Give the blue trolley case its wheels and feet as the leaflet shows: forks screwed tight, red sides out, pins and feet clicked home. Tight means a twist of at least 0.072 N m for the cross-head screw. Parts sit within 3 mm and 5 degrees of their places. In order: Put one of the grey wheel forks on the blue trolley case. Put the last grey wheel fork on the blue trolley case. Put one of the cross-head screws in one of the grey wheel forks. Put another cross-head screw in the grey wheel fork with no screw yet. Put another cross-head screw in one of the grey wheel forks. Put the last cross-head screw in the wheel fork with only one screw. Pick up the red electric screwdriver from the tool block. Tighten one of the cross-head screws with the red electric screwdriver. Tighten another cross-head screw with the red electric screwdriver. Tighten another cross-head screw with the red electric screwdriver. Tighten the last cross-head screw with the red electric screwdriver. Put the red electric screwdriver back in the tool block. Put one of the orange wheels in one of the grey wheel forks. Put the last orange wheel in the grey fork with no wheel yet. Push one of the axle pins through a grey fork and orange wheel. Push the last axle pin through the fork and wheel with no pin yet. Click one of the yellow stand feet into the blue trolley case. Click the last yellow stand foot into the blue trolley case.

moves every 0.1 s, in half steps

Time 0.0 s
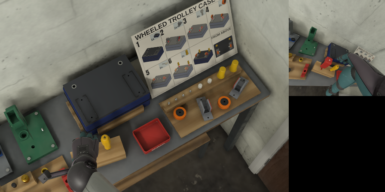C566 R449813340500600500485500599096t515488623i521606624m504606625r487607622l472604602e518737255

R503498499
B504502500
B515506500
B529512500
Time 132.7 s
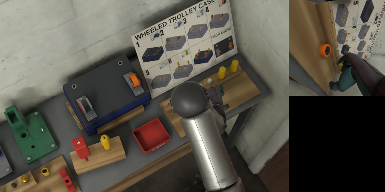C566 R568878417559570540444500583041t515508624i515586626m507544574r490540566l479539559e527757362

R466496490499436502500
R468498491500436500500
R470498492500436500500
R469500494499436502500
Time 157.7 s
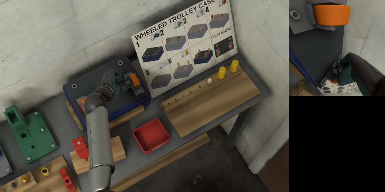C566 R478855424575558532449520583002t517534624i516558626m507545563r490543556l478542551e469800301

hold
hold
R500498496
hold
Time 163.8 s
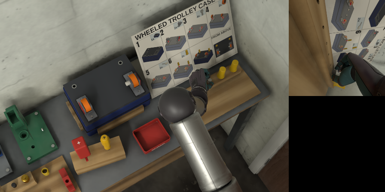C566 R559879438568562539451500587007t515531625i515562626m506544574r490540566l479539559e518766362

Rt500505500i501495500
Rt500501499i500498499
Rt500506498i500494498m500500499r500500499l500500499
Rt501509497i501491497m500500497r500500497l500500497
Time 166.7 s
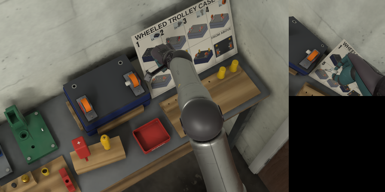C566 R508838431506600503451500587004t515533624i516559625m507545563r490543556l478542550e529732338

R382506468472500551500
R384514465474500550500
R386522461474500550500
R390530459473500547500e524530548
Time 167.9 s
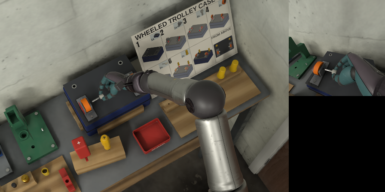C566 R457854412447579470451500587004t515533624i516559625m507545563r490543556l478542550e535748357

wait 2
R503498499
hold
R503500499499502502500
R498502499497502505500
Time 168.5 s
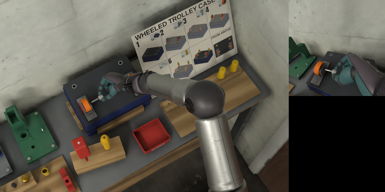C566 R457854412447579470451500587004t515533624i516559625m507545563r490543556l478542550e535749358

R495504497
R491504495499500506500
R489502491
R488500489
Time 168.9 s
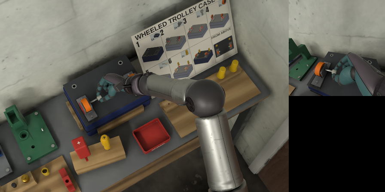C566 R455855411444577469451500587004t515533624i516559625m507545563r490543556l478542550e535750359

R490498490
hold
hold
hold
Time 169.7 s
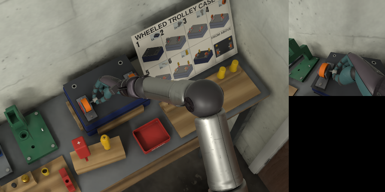C566 R451855409444577469452500588002t513535624i516559625m507544563r490543557l479541552e534750359

R469498478t505527488i505473487m500501500l500500499
R465498476r500500499
R469500478t506528488m500500499
hold
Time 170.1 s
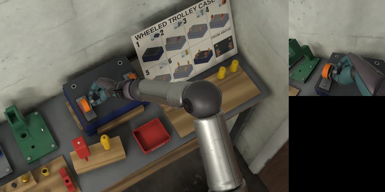C566 R448855407444577470452500588002t513535624i516558625m507545563r490543556l478541551e533750358

hold
hold
R499500497
R508500502
R510500503
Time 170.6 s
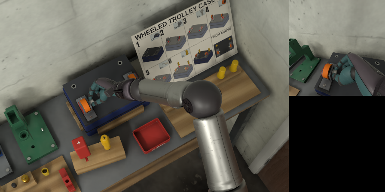C566 R448855407444577469452500588002t514534624i517558625m507545563r490543556l478541551e533750359

hold
hold
hold
Rt505528488i504474488
R505498498
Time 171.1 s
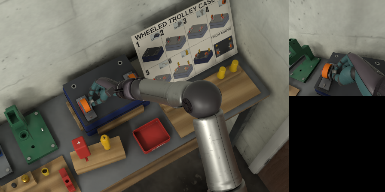C566 R448855407444577469451499587002t515534624i517558625m507545563r490543556l478541551e533751359

R508500502
hold
R508500502
hold
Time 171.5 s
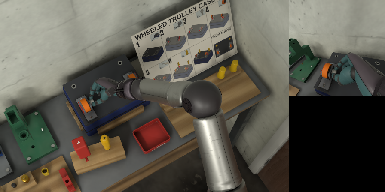C566 R448855407444577469451499587002t516534624i516558625m507545562r490543556l478541551e533751359

hold
Rt502516494i502485494
Rt500502500i500499500
Rt500498500i500502500
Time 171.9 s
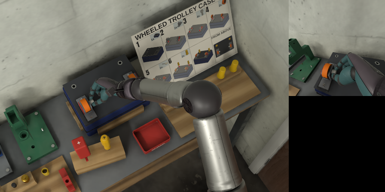C566 R449855407444577469451499587003t516533624i516558625m507545562r490543556l478541551e533751359

Rt500496500i500504500
R504498500t499493499i500508499m500500502r500499502l500499501
Rt498493500i499508500m500499505r500499504l500499503
Rt498496500i499505500m500499504l501498507
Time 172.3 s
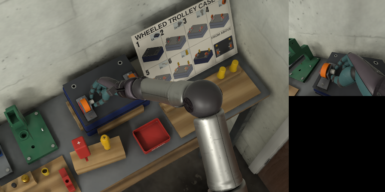C566 R449855408444577469451500587013t516527624i516566625m507544564r490542558l478541552e533751359

Rt499499500m500498508r500499506
Rm500499505l500500503
Rt500501500m500498504r500500503l500500502
Rm499500502r500500502l500500502
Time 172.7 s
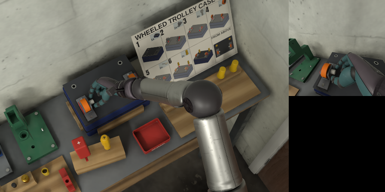C566 R449855408444577469451500587014t515526624i515567625m507542572r490541564l478539558e533751359

Rm499500502r500500502
hold
Rr500499501
Rm500501501r500499501
hold
R500498496m500501501
Rm500501501
hold
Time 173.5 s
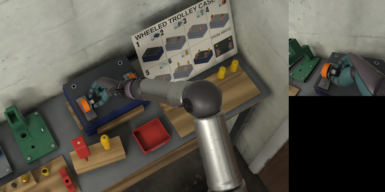C566 R449855408444577469451500587014t515526624i515568625m506543574r490540566l479539559e533750359

R501498498
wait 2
R499498497t500505500i500496500
R497498496
Rt500505500i500496500
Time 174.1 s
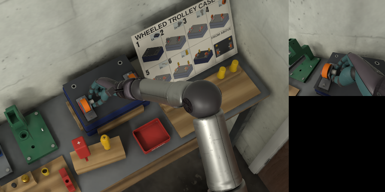C566 R448855407444577469451500587009t515530624i515565625m506543574r490540566l479539559e533751359

Rt500504500i500496500
Rt500504500i500496500
Rt500499500i500495500
Ri501495500
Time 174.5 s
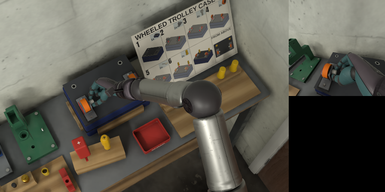C566 R448855407444577469451500587006t515531625i515560626m506543574r490540566l479539559e533751359

Ri501495500
Rt501507498i501495498
Rt501519495i502485494m500500497r500501498l500500498
Rt503528490i504477489r500500497l501500497
Rt503529489i505475488m500500497
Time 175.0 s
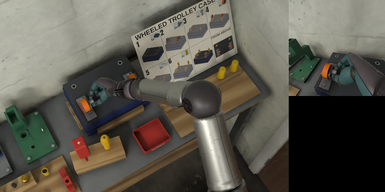C566 R448855407444577469451500587003t515533624i516558625m506544572r490540564l479539558e533751359

Ri505474487m500500497r500500497l501501497
R501498498m500500497r500500497
R494498494m500500497l500500498
R488498489m500500497r500500497l500500498
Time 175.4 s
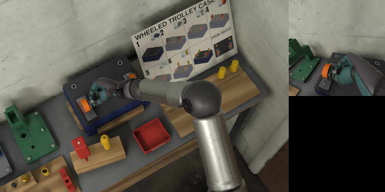C566 R448855407444577469452500587002t515534624i516558625m506544568r491540561l479540555e533751359

R481498485500500500500
R476498482m500500497r500501497l500501498
R478498483
Rt506528488i505475488m500500497l500501498
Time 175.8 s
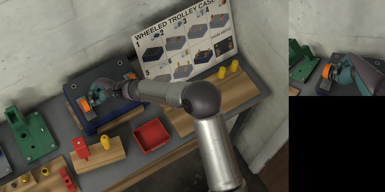C566 R447855407444577470453500588002t512534624i516557625m506544565r491541558l479541552e532750358

Rm500500497r499501498
hold
hold
R490500490
R497500494t506528488m500501500r500502499l500501500
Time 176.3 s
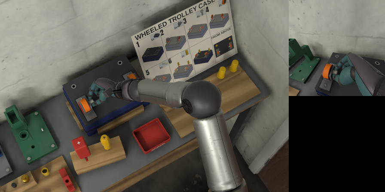C566 R447855407444577470453500588002t512534624i516558625m506544563r490542556l478541551e532750358

R505500498
R511500501
R509500500
R507500499
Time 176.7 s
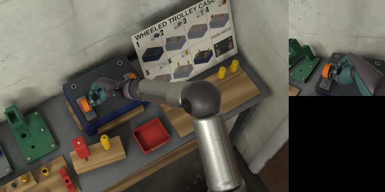C566 R448855407444577469451500587002t514534624i516558625m506545563r490543556l478542551e533750358

hold
hold
Rt501514495i502486495
Rt499500500i500499500
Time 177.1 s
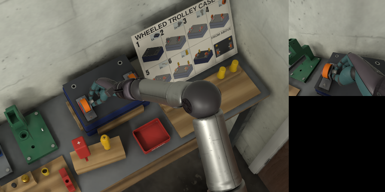C566 R448855407444577469451500587003t514533624i516558625m506545563r490543556l478542551e533750359

Rt500498500i500502500
Rt500496500i500504500
Rt500493500i500507500m500500502r500499502l500499501
Ri499508500m500501504r500496503l501498505
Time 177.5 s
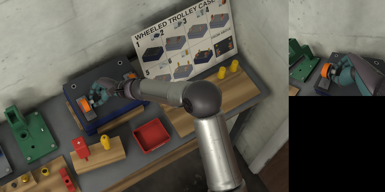C566 R449855408444577469452500587011t514528624i516564625m506545564r490543556l478542552e533750359

Rt500496500i499505500m500499504r500499505l500499503
Rt501499500m500499507r500499504l501498505
Rr500500506l500499504
Rm500501504r500499505
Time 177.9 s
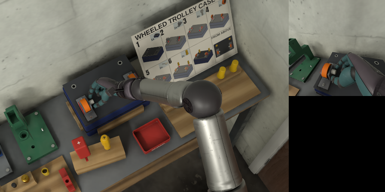C566 R449855407444577469451500587015t515526624i515568625m507544571r490540563l478539557e533750359

Rm500500502r500500504l501499502
Rm500500502r500500502l501500501
Rm500499503l501500501
Rm500500502l500500501
R503486499t500495500i500506500
R503468499
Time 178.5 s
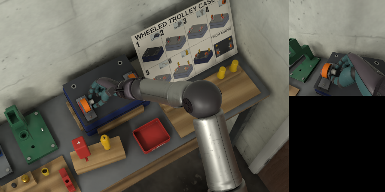C566 R449855408444577469451500587016t515525624i515568625m507544574r490540566l479539559e533750359

R517448503502500497500t500495500
R538438510504500493500
R567440519506500490500
R596450529508500486500
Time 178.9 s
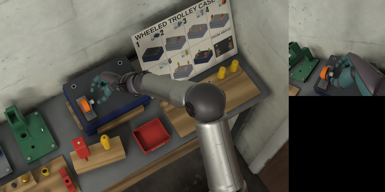C566 R454845409446579471452500587023t515520624i515573625m507544574r490540566l479539560e534743353

R616464535509500484500
R625474538510500483500
R627486539511500481500e529476484
R627492539512500479500e529482489
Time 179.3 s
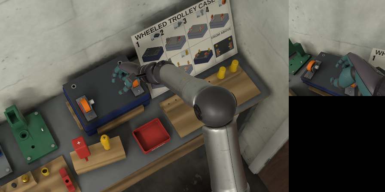C566 R474841416455586476452499588023t515520624i515573625m507544574r490540566l479539560e539737348

R627496539513500477500e527488492
R627500539513500477500e522490494
R627504539512500475500e520494497
R625506538512498475500
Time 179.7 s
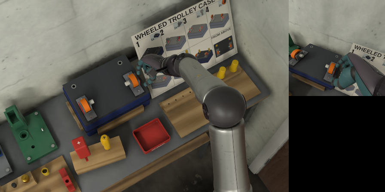C566 R496841423467593482452500588023t515520624i515573625m507544574r490540566l479539560e544735347

R627508539514498476500
R625510538514500476500
R625512538515500474500
R624514537515500474500
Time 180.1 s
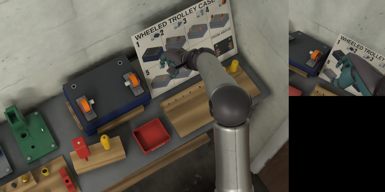C566 R519843431481598490451500587023t515520624i515573625m507544574r490540566l479539560e547735347

R624518537515500474500e530512517
R624520537514500476500
R624522540514500476500
R624524540514500476500
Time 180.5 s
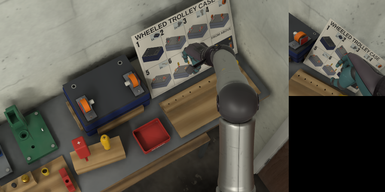C566 R540847438496600498451500587023t515520624i515573625m507544574r490540566l479539560e552737350

R624526537513500477500
R622530536512500479500e548528529
R622532536512500479500
R619536537513500482500
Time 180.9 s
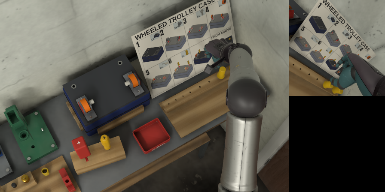C566 R562852445509599505451500587023t515520624i515573625m507544574r490540566l479539560e560742355

R613542536512500484500
R604546531511500485500
R582546526507500488500
R556542515506500490500
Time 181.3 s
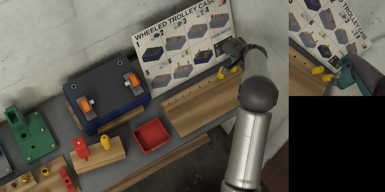C566 R581860451518598510451500587023t515520624i515573625m507544574r490540566l479539560e569749361

R530530508e530526512
R512516502
hold
hold
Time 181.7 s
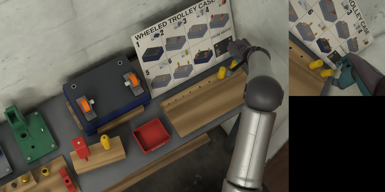C566 R585864452521597512451500587023t515520624i515573625m507544574r490540566l479539560e572752362

hold
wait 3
R497498498
hold
hold
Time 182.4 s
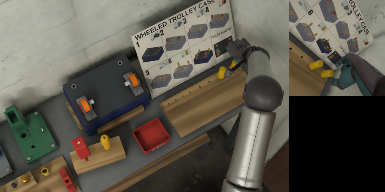C566 R584864453521597512451500587023t515520624i515573625m507544574r490540566l479539560e572752362

R499500497
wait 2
R500514496
R500530496
R502546497
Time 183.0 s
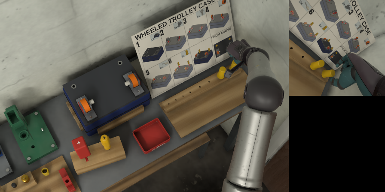C566 R584866452521597512451500587023t515520624i515573625m507544574r490540566l479539560e573753363

R501548498
R501542498
R501532498
R499518497
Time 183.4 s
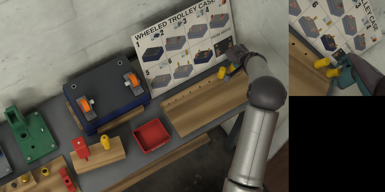C566 R584874452521597512451500587023t515520624i515573625m507544574r490540566l479539560e576758365

hold
hold
hold
Rt500506500i500495500
hold
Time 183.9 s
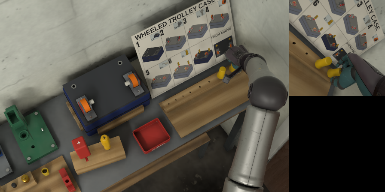C566 R584875452521597512451500587023t515520624i515573625m507544574r490540566l479539560e577759365

Ri500495500
Rt500505500i500495500
Rt500504500i500495500
Rt500504500i500495500
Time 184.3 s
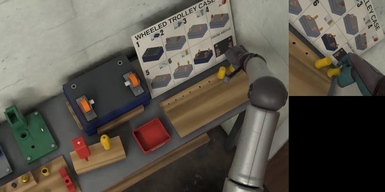C566 R584875452521597512451500587012t515528624i515566625m507544574r490540566l479539560e577759365

Rt500499500i500495500
Rt500503499i500497499
Rt501508498i501493498m500500498r500500498l500500498
Rt501513497i501491497m500500497r500500497l501500497
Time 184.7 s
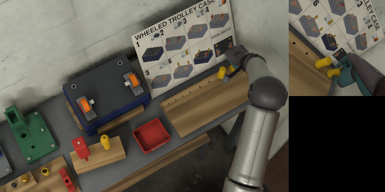C566 R584875452521597512451500587011t515528624i515564625m507544574r490540566l479539559e577759365

Ri502490497
Rt501512497i502489497m500500497r500500497l501501497
Rm500500497r500500497
Rm500500497l501500498
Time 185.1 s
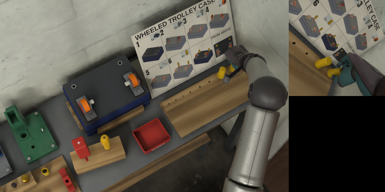C566 R584875452521597512451500587010t515529624i516564625m507544570r490540562l479540555e577759365

Rm500500497r500500497l500500498
hold
R501496498m500500497r500501497l500500498
R501484498
R499466497m500500497l500501498
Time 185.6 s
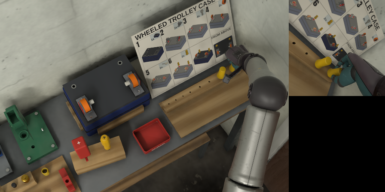C566 R585874452521597512451500587010t515529624i516564625m507544566r490541558l479540553e577759365

R497440498m500500497r499501498
R489420499e462452478
R476398498
R463386497m500501499r500502499l500501499
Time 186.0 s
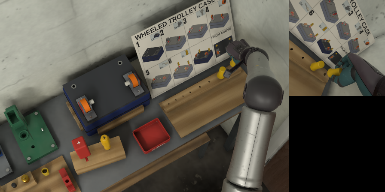C566 R583862452521597512451500587010t515529624i516564625m507544563r490542556l478541551e571751361

R446380497
R436382496
R424388496
R417392497e427456454
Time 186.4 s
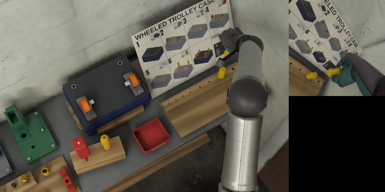C566 R573842452521597512451500587010t515529624i516564625m507545562r490543556l478542551e557740354

R408400496
R403406496
R397412495
R394418497
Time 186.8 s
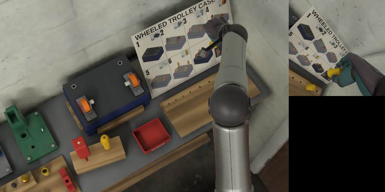C566 R556826452521597512451500587010t515529624i516564625m507545562r490543556l478542551e545734346

R389424497
R385430497e438492467
R381436495
R378442496
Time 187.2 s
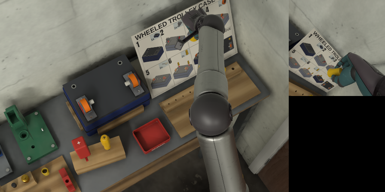C566 R536813452521597512451500587010t515529624i516564625m507545562r490543556l478542551e533732340

R377454495e423516477
R373462497e412528480
R369474495e410536484
R367486496e411544487
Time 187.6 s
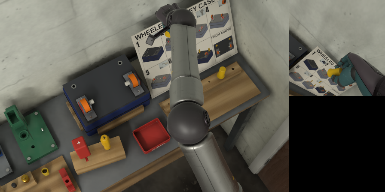C566 R514806451521597512451500587010t515529624i516564625m507545562r490543556l478542551e519736336

R369502495e415550491
R371518496e415560496
R378540496e419568498
R387560496e428570501
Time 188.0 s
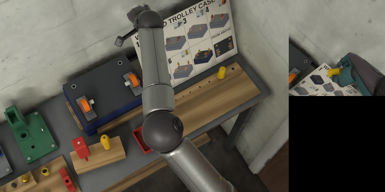C566 R491809451521597512451500587010t515529624i516564625m507545562r490543556l478542551e505745335

R403582496e441568506
R419598498e453564510
R437612497e460564514
R454620497e466562515
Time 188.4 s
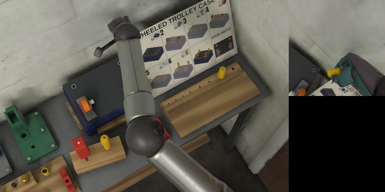C566 R476825451521597512451500587010t515529624i516564625m507545562r490543556l478542551e496757336

R470618497e474558518
R485610498
R494586499
R499562497
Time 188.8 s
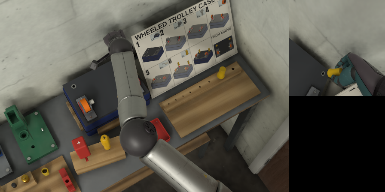C566 R471844451521597512451500587010t515529624i516564625m507545562r490543556l478542551e492766339

R501532498
hold
hold
hold
hold
